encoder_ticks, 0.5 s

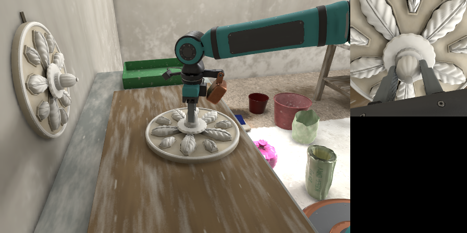R joints 19 5 97 0 78 170, 671 -206 84, 0 0 -100, -15 -99 0, 37. Camera 700 495 488, 3 -86 -50, -100 -2 -4
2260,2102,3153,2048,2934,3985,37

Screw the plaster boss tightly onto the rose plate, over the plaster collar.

2261,2103,3154,2049,2933,3973,50
